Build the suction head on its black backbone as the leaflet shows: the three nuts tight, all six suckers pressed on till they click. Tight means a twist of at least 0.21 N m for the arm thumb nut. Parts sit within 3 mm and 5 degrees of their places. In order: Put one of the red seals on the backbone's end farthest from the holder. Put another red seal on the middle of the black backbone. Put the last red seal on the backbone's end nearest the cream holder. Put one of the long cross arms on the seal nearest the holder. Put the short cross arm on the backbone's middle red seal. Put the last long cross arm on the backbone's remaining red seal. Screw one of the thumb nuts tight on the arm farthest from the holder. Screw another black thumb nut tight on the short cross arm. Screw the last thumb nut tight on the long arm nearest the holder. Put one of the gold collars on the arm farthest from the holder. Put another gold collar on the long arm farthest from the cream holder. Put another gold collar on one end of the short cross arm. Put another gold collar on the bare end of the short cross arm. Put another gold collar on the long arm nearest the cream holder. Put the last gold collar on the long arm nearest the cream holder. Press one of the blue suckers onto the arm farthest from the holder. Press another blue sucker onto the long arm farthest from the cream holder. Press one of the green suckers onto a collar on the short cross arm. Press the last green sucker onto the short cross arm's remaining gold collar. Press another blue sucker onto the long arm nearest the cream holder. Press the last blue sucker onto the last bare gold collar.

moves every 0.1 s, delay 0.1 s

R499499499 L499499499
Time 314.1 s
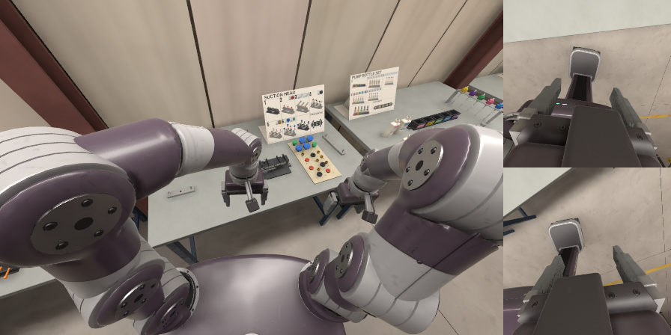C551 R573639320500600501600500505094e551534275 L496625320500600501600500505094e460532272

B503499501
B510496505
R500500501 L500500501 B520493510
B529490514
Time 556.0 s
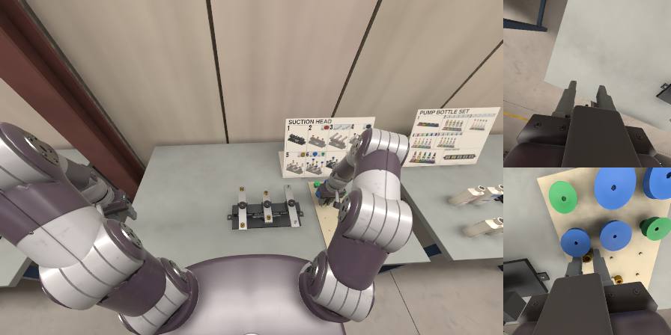C551 R583691354500600500600500505024e571573323 L392651317500600500594500534040e426541285

R500499499500501499485
hold
R500500499500500500500
hold
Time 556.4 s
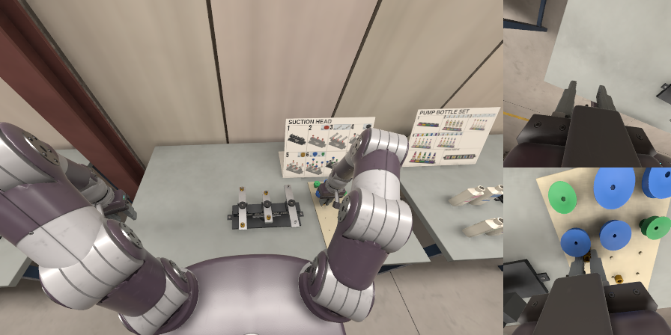C551 R583691354501600500600499504015e571573323 L392651317500600500594500534040e426541285

hold
hold
R500493499
R499485499
R493474500
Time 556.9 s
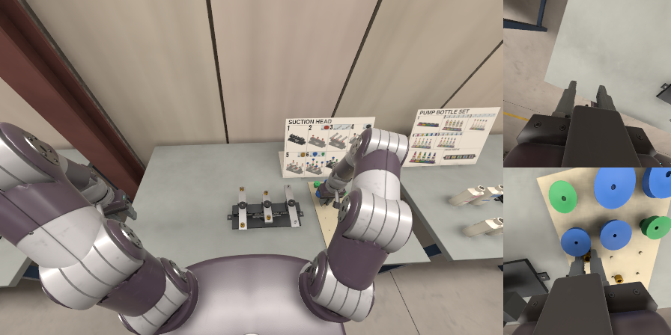C551 R583690354500600500600500505015e570571321 L392651317500600500594500534040e426541285

R485466502
R472465504
R461469505
R455472506
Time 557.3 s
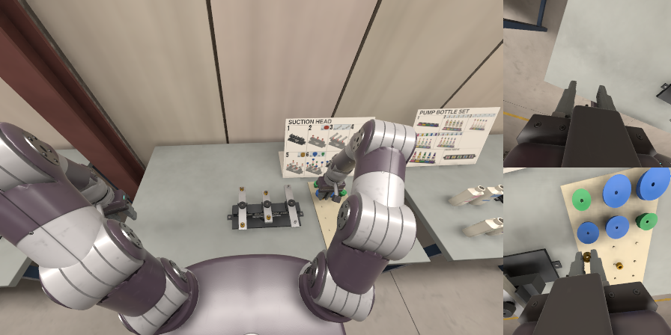C551 R572675356501600500600499505015e561561317 L392651317500600500594500534040e426541285

R452473507
R451473507
R452473507
R455476506
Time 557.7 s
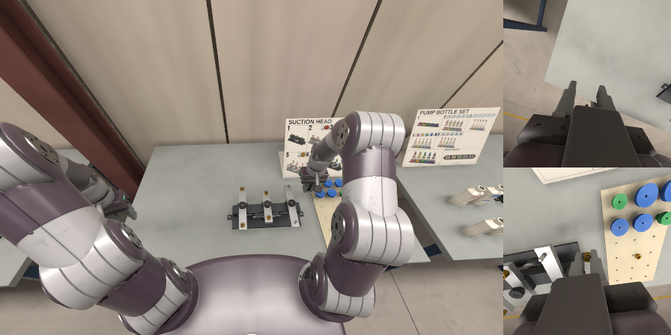C551 R554665358501600500600499505015e549554313 L392651317500600500594500534040e426541285

R460480506
R474490504
R488500502500499501500
R497504500
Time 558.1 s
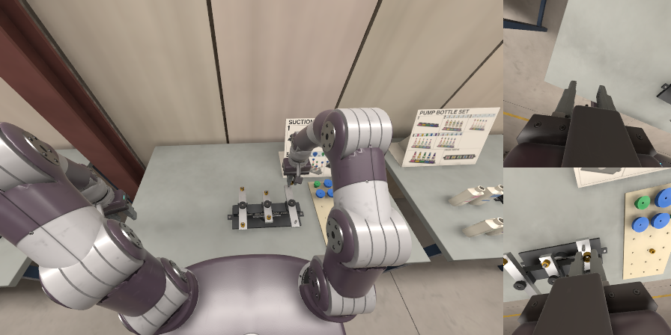C551 R540659360501600500600499505015e544553312 L392651317500600500594500534040e426541285

R500502499500500501500
hold
hold
hold
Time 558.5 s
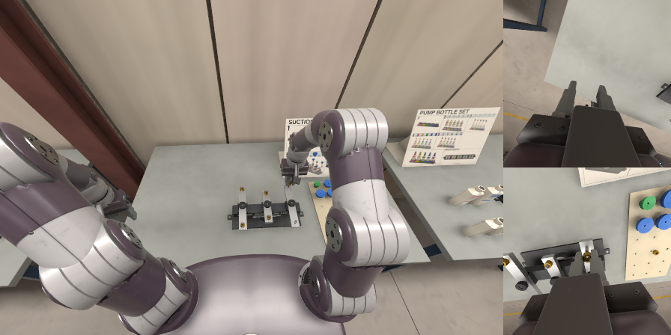C551 R539660360500600500600500505015e543553312 L392651317500600500594500534040e426541285

R500501499
R500503499
R501504500
R501504500
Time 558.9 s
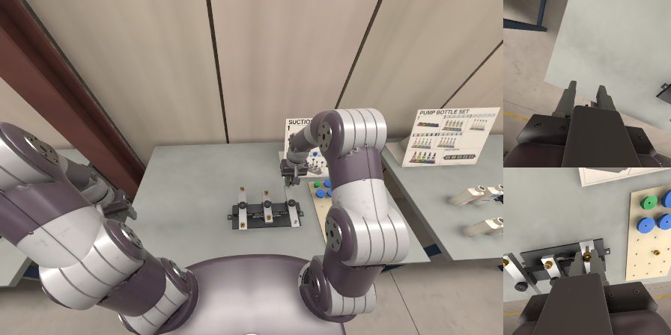C551 R539661361500600500600500505015e543554313 L392651317500600500594500534040e426541285

R501504499
R500504499
R500505499
R501505499
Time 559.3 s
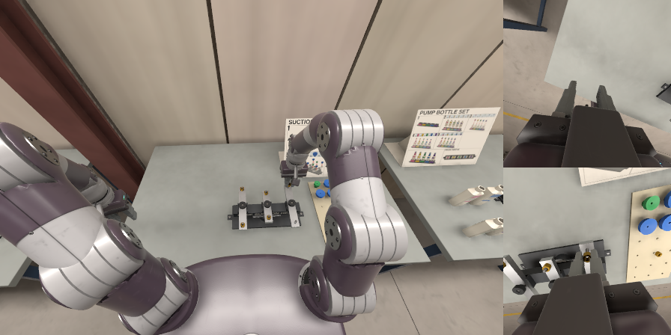C551 R539663361500600500600500505015e543555314 L392651317500600500594500534040e426541285

R501505499
R501505498
R500504498
R500505499
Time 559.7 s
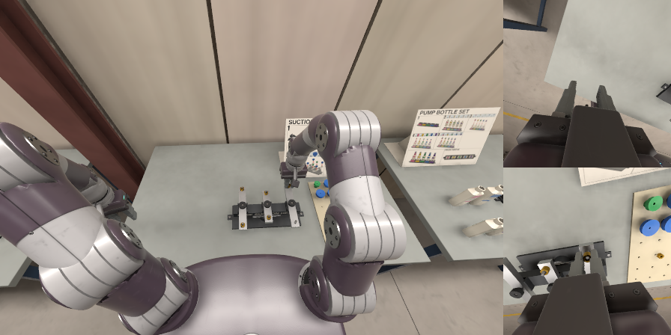C551 R539666361500600500600500505015e543556315 L392651317500600500594500534040e426541285

R501505499
R501504499
hold
hold
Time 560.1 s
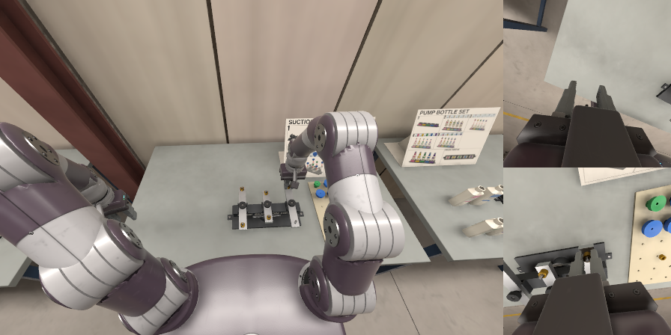C551 R539667361500600500600500505015e543557316 L392651317500600500594500534040e426541285

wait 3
R501499498
hold
hold
R501499498500500500514
R501499498500500500509
hold
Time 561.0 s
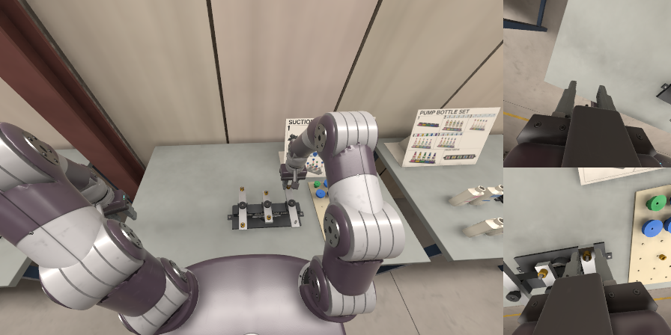C551 R539667360500600500600500505024e543557316 L392651317500600500594500534040e426541285

hold
R500496500
R500490500
R503483498
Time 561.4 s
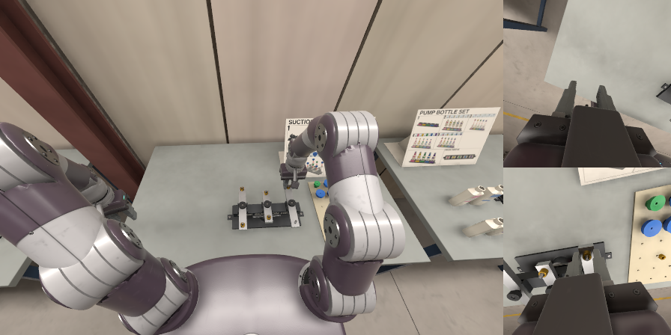C551 R539666361500600500600500505024e543556315 L392651317500600500594500534040e426541285

R508477495
R519484491
R534499485
R544512481
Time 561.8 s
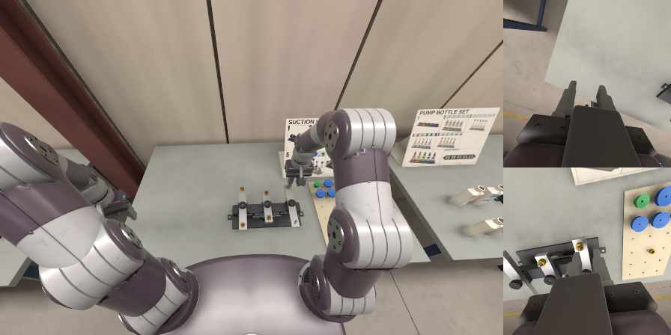C551 R550661356499600500600501505024e548552311 L392651317500600500594500534040e426541285

R546518480
R546519480
R546519479
R546519479
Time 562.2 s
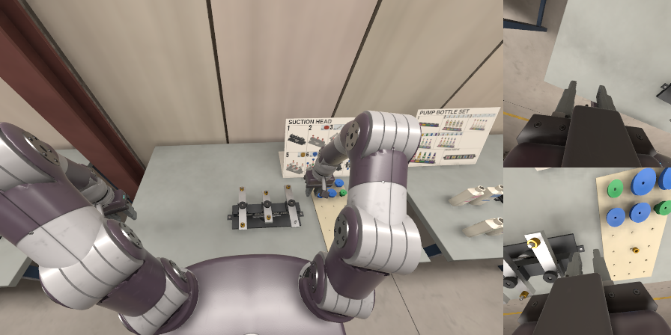C551 R567668350499600500600501505024e558554310 L392651317500600500594500534040e426541285

R546520479
R546520479
R546520479
R543520480
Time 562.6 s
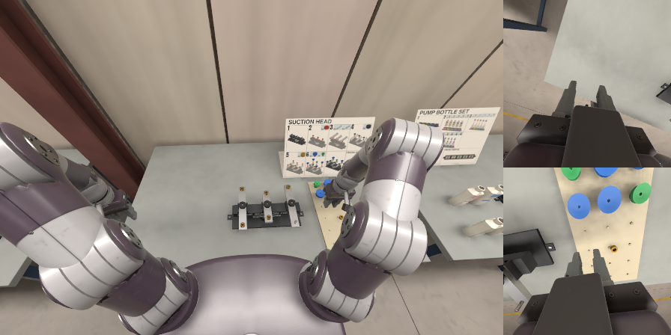C551 R586677341499600500600501505024e571560310 L392651317500600500594500534040e426541285

R538520483499501499500
R527518488
R514515493500500499500
R505510497
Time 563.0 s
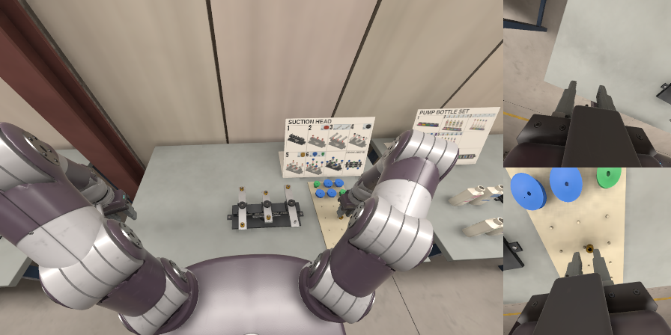C551 R598686336499600499600501505024e580566310 L392650317500600500594500534040e425541285

hold
R500501499
hold
hold
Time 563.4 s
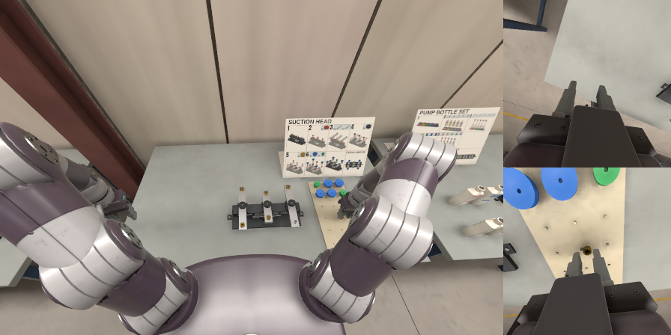C551 R599686336500600500600500505024e581567311 L392651317500600500594500534040e426541285

hold
R499499499
hold
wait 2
R501504500
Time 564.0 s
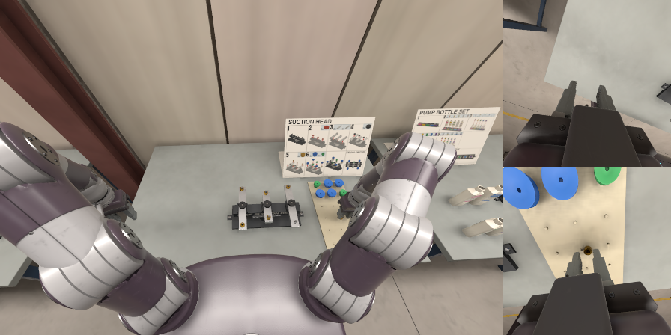C551 R598686336500600500600500505024e581567311 L392651317500600500594500534040e426541285

R501509501
R500511501
R500510501
R500506499
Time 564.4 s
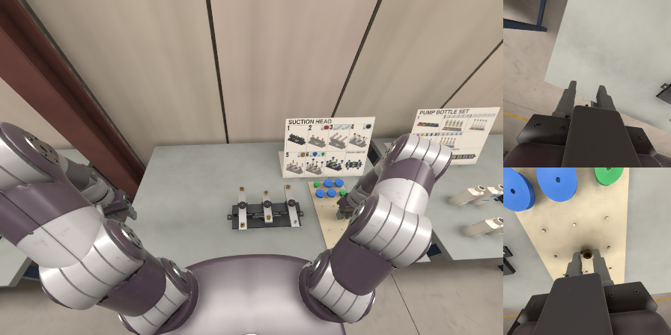C551 R598690337500600499600500505024e582571313 L392650317500600500594500534040e426541285

hold
hold
R500499499501500500485
hold
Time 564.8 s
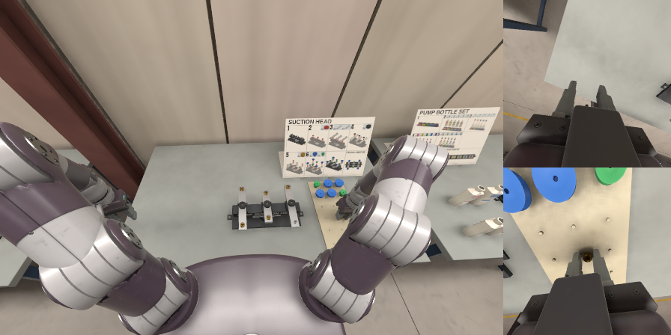C551 R599691337500600500600500505016e582571313 L392651317500600500594500534040e426541285

hold
hold
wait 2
R500494499
R499488499
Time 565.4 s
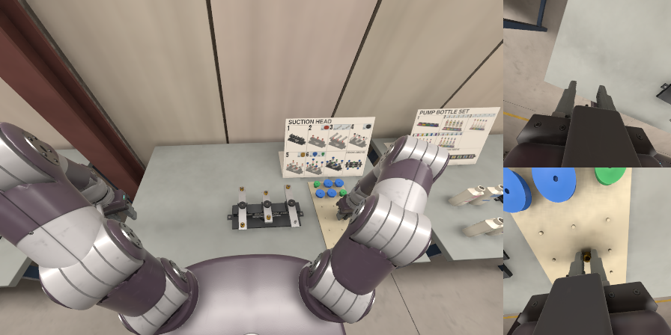C551 R599691337500600500600500505016e582570313 L392651317500600500594500534040e426541285

R493480497
R485475495
R472475492
R462478489499500500500
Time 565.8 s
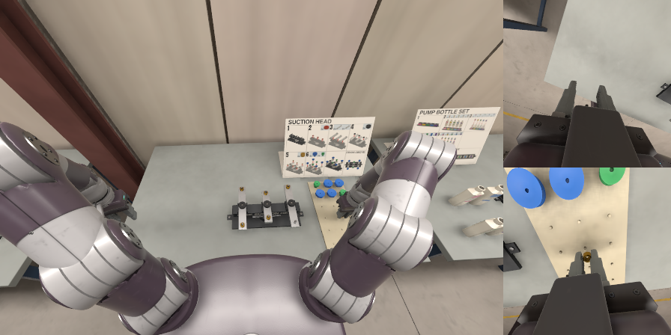C551 R594683336500600501600500505016e575562309 L392650317500600500594501534040e425541285

R457480488
R456480488
R456480487
R456480487
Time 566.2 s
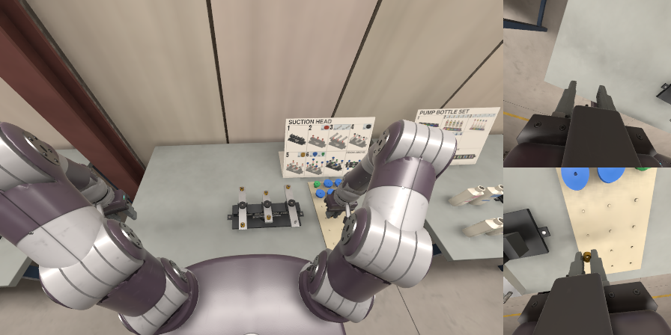C551 R576674331501600500600499505016e563552303 L392651317500600500594500534040e426541285

R456479487
R456479488
R456480488
R458481488
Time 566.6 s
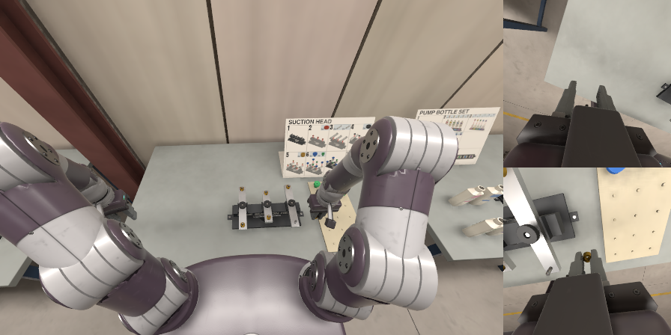C551 R557665326501600500600499505016e550545294 L392651317500600500594500534040e426541285

R462483489
R468487491e486490488 Le500501500
R480496494e492495499
R491504497e496501505
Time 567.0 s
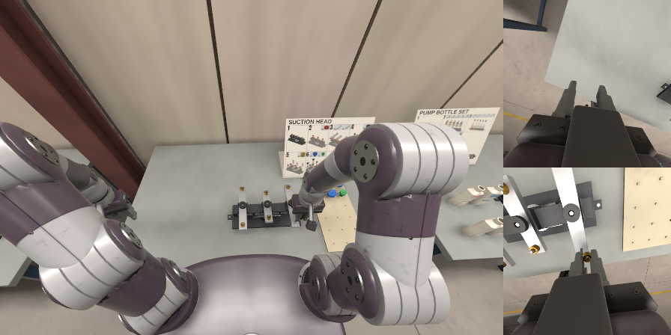C551 R542659322501600500600499505016e545541289 L392651317500600500594500534040e426542285

Re498503505
R500501499500500500500
hold
hold
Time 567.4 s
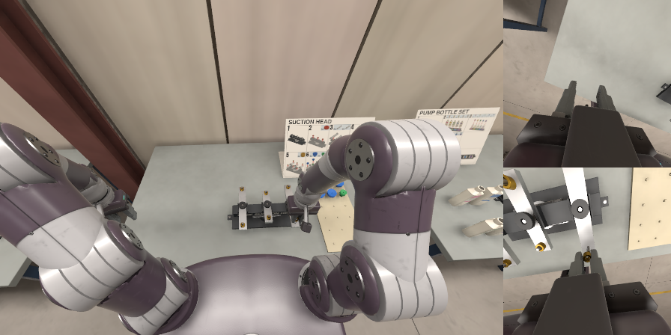C551 R541660321500600500600500505016e544541289 L392651317500600500594500534040e426542285

R501500500
R502501500
R502503500
R502504500
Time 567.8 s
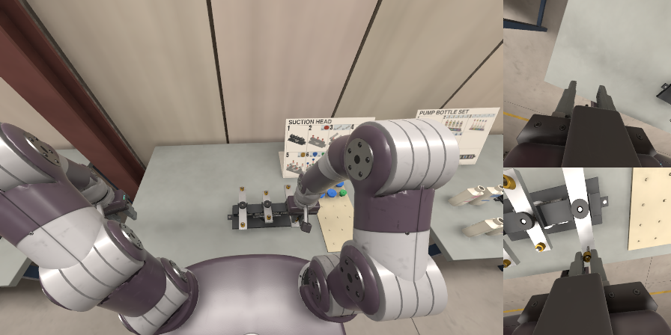C551 R541661321500600500600500505016e544542290 L392651317500600500594500534040e426542285

R502505500
R502505499
R501505499
R501505500
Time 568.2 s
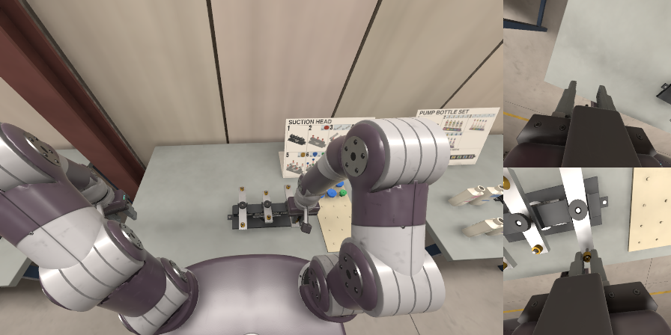C551 R541663321500600500600500505016e544543293 L392651317500600500594500534040e426542285

R500505500
R500504499
R501504499
R501505500
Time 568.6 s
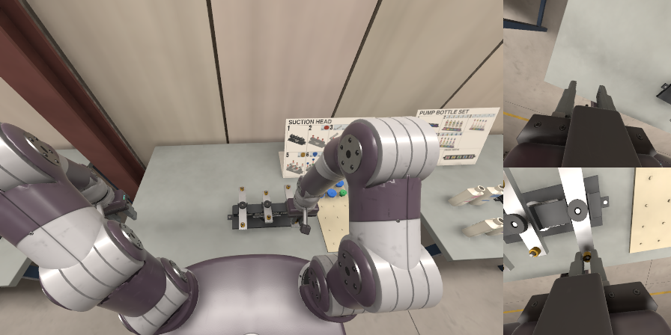C551 R541666321500600500600500505016e544544295 L392651317500600500594500534040e426542285

R500505500
R500505499
R501504499
R501502499
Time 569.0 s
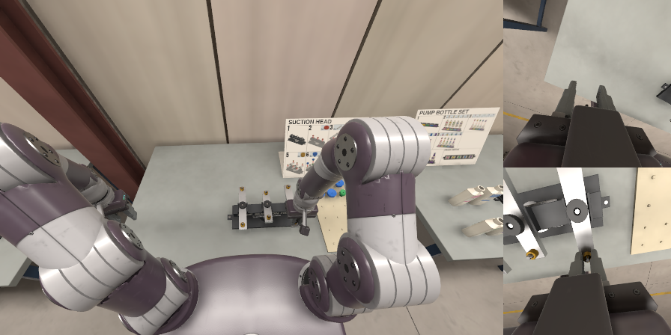C551 R541668321500600500600500505016e544546297 L392651317500600500594500534040e426542285

hold
hold
R500500500500500500515
R500500500500500500508
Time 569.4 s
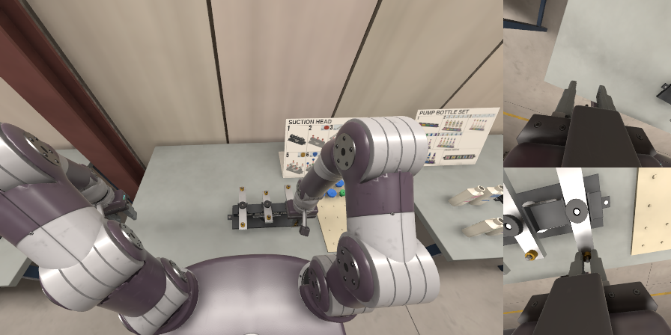C551 R541668321500600500600500505030e544546297 L392651317500600500594500534040e426542285

R501500499
R501500499
R501496499
R501490499
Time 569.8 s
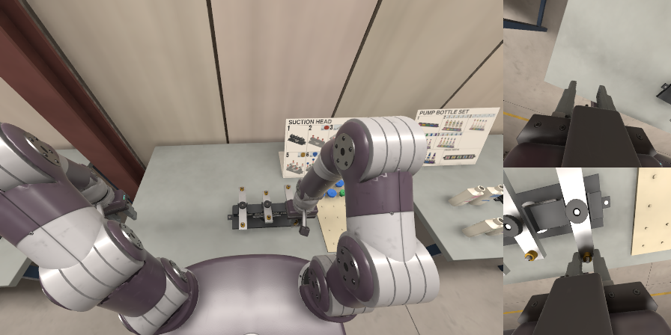C551 R541667321500600500600500505024e544546297 L392651317500600500594500534040e426542285

R502483501500499500500
R505477505500497500500
R513481513500493500500
R523494522500488500500
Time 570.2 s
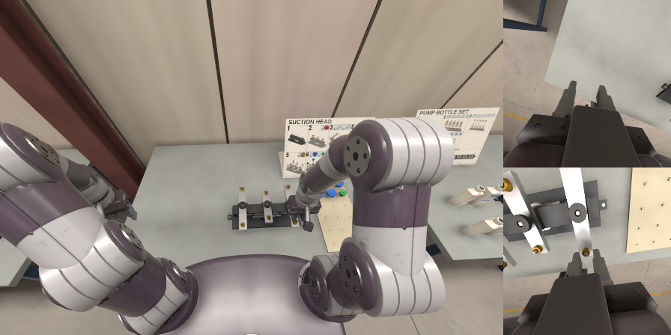C551 R545660326500600500599500513024e546542291 L392651317500600500594500534040e426542286

R529505529500483500500
R531509532500482500500
R532511533500482500525
R532513532500482499500
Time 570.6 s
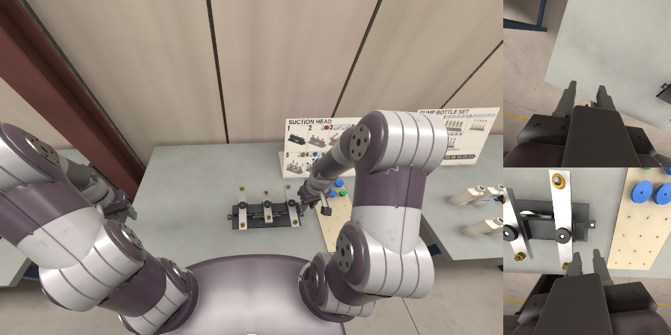C551 R556663337499600499594501535033e552546301 L392651317500600500594500534040e426542285

R532515532501481499500
R532518532501481499500
R532520532501482500500
R532521532501482500500
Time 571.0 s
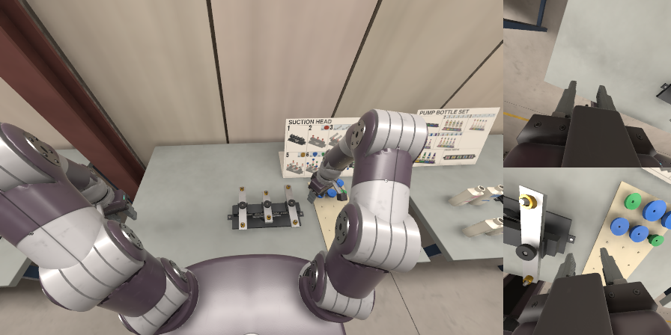C551 R569670352499600499581501559049e560556314 L392651317500600500594500534040e426542285

R530521530501482499500
R527521527501483499500
R520519519501488499500
R510516510
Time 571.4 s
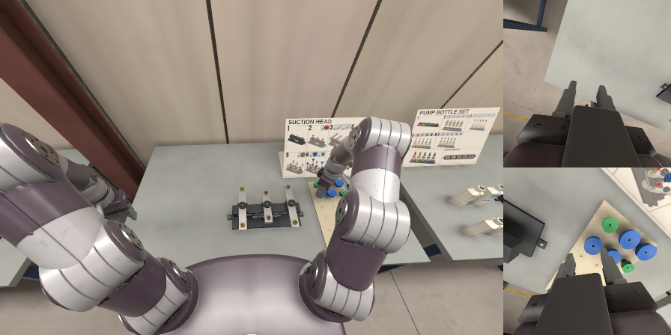C551 R580679363500600499565501576049e567567323 L392651317500600500594500534040e426542285

R504511503
hold
R500501499501500500500
hold
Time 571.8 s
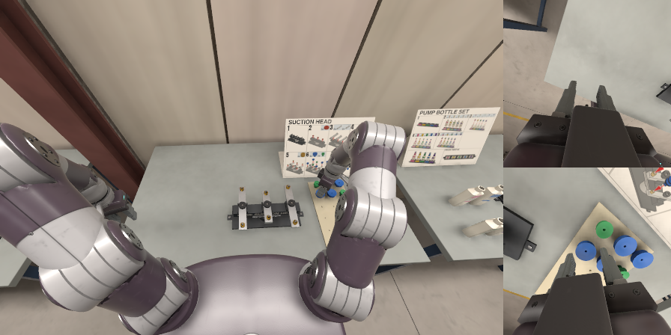C551 R581682364500600500564500577049e568570324 L392651317500600500594500534040e426542285

hold
R499503499
R498508499
R498513499
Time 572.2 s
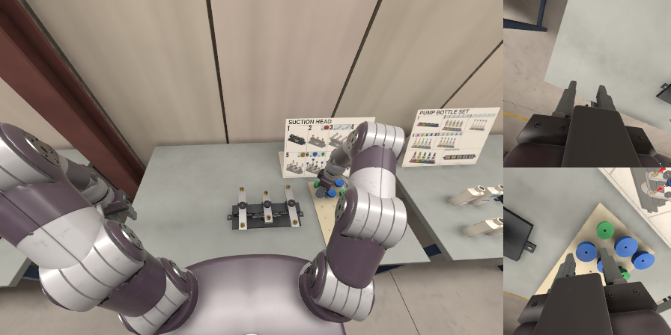C551 R580684364500600500564500577049e568571325 L392651317500600500594500534040e426542285

R499515499
R500513499
R500510499
R500506499
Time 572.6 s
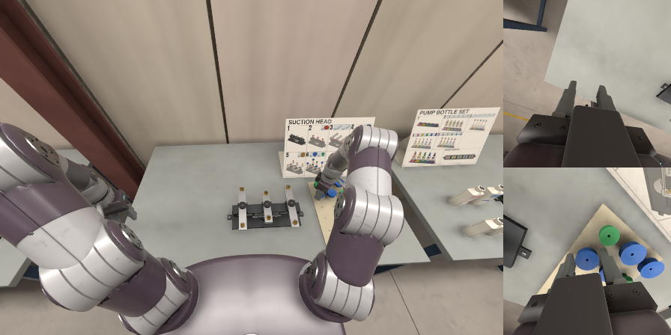C551 R580690364500600500564500577049e568575327 L392651317500600500594500534040e426542285

hold
hold
R500499499501500500484
hold
R500499499500500500500
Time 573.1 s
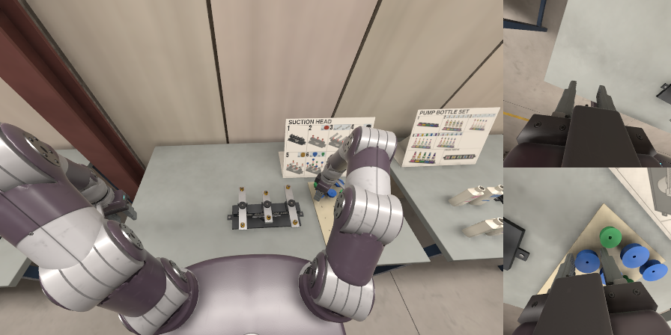C551 R580690364500600501564500577040e568575327 L392651317500600500594500534040e426542285

hold
hold
hold
R500492499500500500490
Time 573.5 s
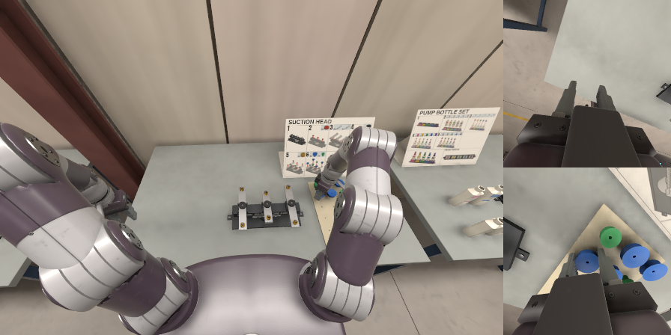C551 R580690364500600500564500577040e568575327 L392651317500600500594500534040e426542285

R499484499
R494473498
R487465498
R475462498
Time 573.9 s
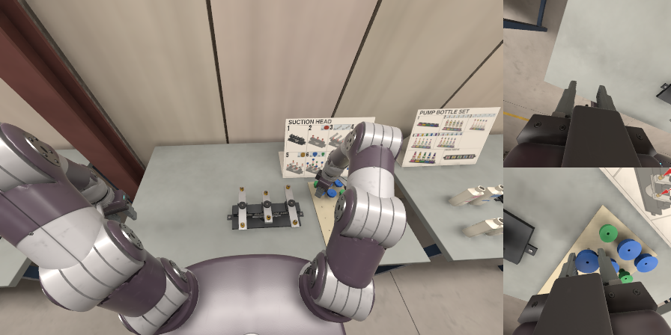C551 R577680364500600501564499577040e565567323 L392651317500600500594500534040e426542285

R464463498
R457465497
R455467496
R454472496
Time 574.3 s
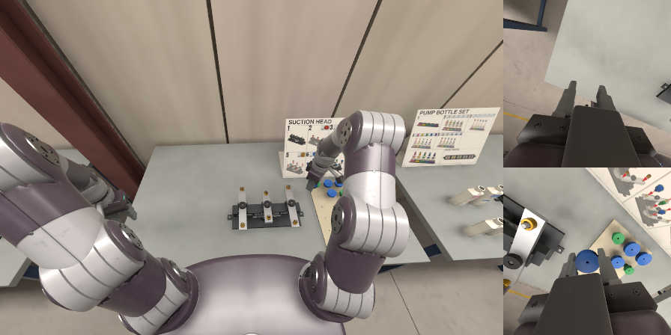C551 R561665363501600501564499577040e554556316 L392651317500600500594500534040e426542285

R452478497
R449485497
R446491497
R445495496
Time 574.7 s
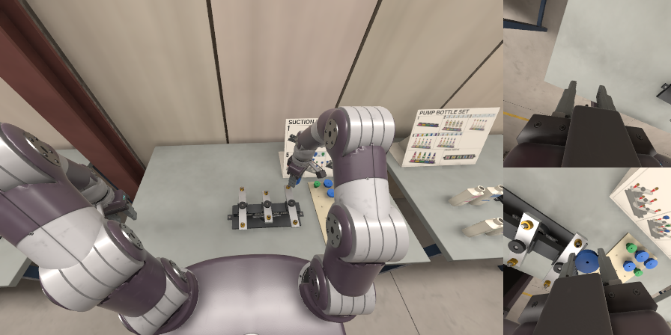C551 R539658361501600500564499577040e543552313 L392651317500600500594500534040e426542285

R445496496
R444497496
R444497496
R444497496
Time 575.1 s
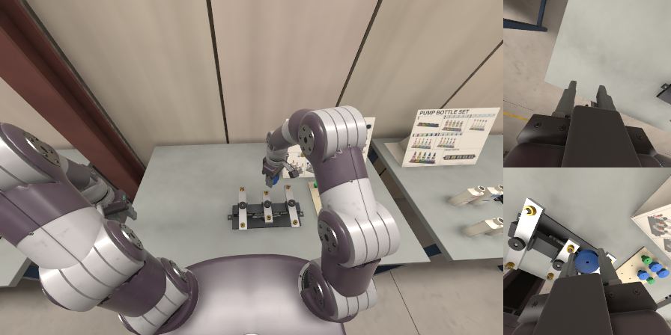C551 R515657360501600500564499577040e531553312 L392651317500600500594500534040e426542285

R445497496
R449498496
R455499496
R470503498
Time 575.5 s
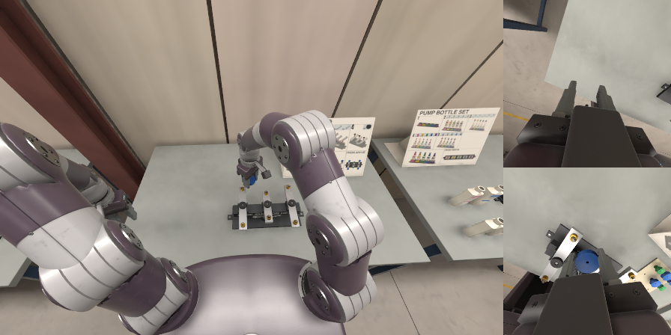C551 R493656358501600500564500577040e521556311 L392651317500600500594500534040e426542285

R487507498
R497506499
R500501499500500500500
R501499499
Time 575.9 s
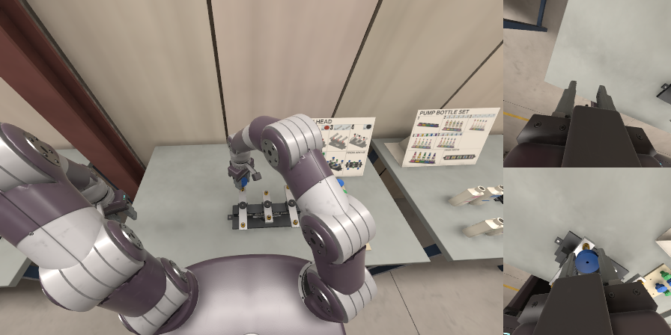C551 R489659358500600500564500577040e518558312 L392651317500600500594500534040e426542285

hold
hold
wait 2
R502499499
hold
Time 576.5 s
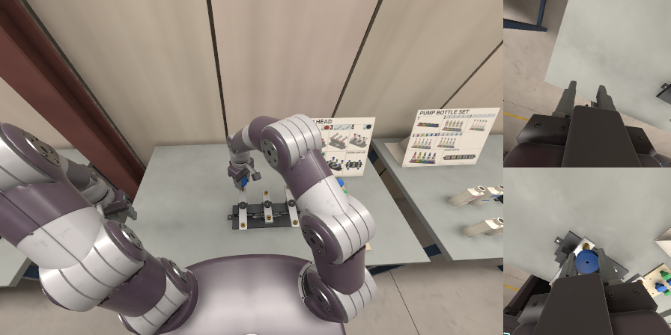C551 R490658358500600500564500577040e518558312 L392651317500600500594500534040e426542285

hold
hold
R501501499
R500502499
R500504499
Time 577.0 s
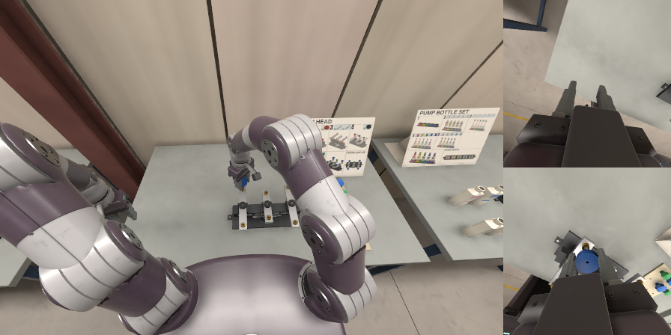C551 R490659358500600500564500577040e518558312 L392651317500600500594500534040e426542285

R500504498
R500504498
R500505499
R501505499
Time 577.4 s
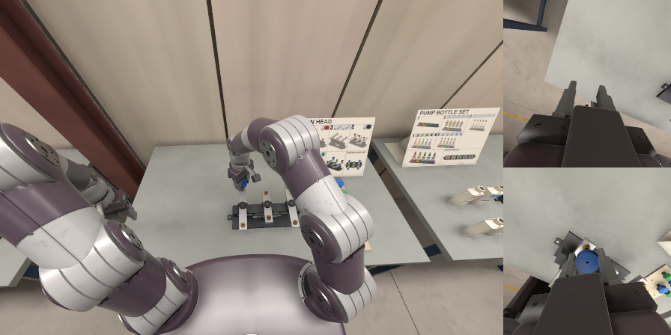C551 R489661357500600500564500577040e517559313 L392651317500600500594500534040e426542285

R501504499
R501504499
R501505499
R501504499
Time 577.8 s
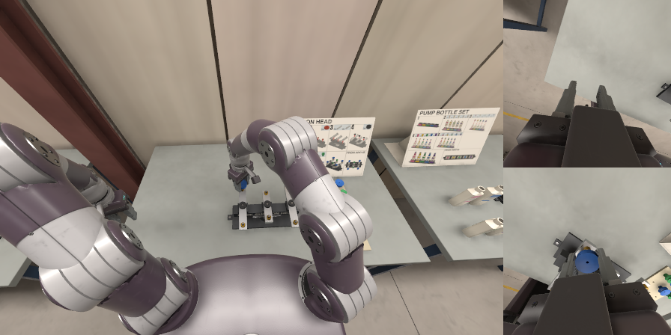C551 R489663358500600500564500577040e517560314 L392651317500600500594500534040e426542285

hold
hold
R502500499
R502499499
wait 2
